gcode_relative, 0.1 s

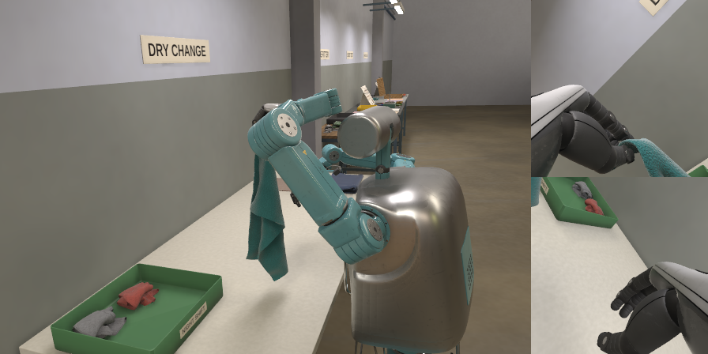R 476 -310 1003, 4 3 -100, 81 58 5, 32, tips 16 23 124, 21 70 125, 4 71 126. L 437 68 1341, 59 17 -79, -76 -20 -61, 0, tips 11 -35 124, 21 -49 125, 1 -50 126. Base. Camera -191 1092 1539, 50 -83 -26, -86 -50 -5

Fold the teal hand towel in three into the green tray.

T1 G91 G1 X0.0 Y0.0 Z0.0 A0.0 B0.0 C0.0 S32.7
M100 (base) 1.2 -21.3 0.6
